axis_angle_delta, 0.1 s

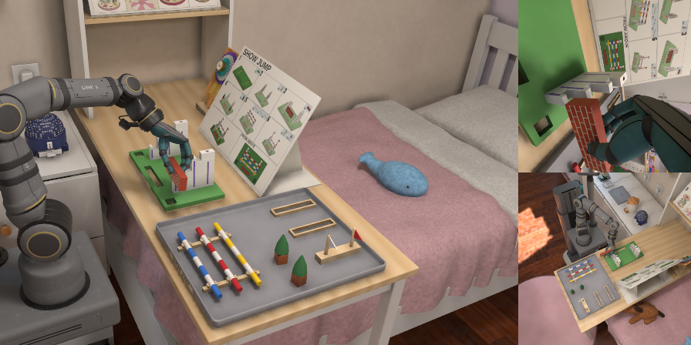R 373 59 115, -12 -58 -80, 99 -4 -12, 13, tips 13 25 104, 20 51 105, 6 50 106. Base. Camera -56 -993 796, 46 73 -52, 87 -49 7

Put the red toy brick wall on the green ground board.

position: -1.6 7.0 -0.9; rotation: 0.98 0.21 0.00 4.2; gripper: 0.0; thumb: 0.1 1.7 -0.6; index: -0.1 -0.7 -0.2; middle: -0.1 -1.0 -0.4
base: 0.0 0.0 0.0
